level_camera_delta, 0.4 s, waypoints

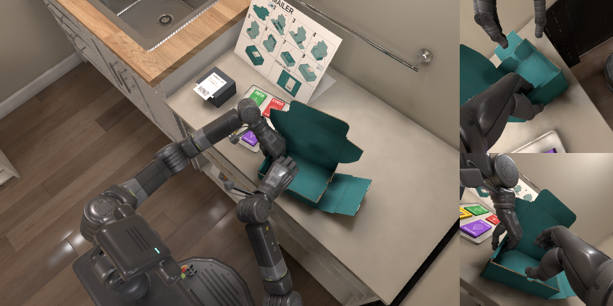R 72 1063 462, 25 87 42, 51 -48 71, 55, tips 15 12 124, 21 82 125, 4 82 126, -13 82 121, -28 84 109. L 49 1167 565, 0 100 -1, -77 0 64, 4, tips 16 -35 124, 21 -55 126, 4 -53 125, -12 -52 121, -27 -52 109. Base. Camera 1979, -8 89 45, 100 9 0

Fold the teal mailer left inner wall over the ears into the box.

R500500500t500500500m500500500r500500500l500500500 L502500504500509500496t499480493i499513495m501504497r500501499l500500500 B500500500
